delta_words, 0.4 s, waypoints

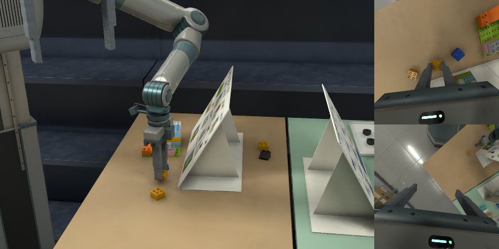R -207 228 864, 0 100 0, 83 0 56, 128. L -99 753 1342, 0 100 0, 32 0 95, 31. Base. Camera 1604, -1 40 91, 100 2 0

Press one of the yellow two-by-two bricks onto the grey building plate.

R away 1 tipaway 0 L right 16 up 52 away 128 ccw 12 close 10 B500500500
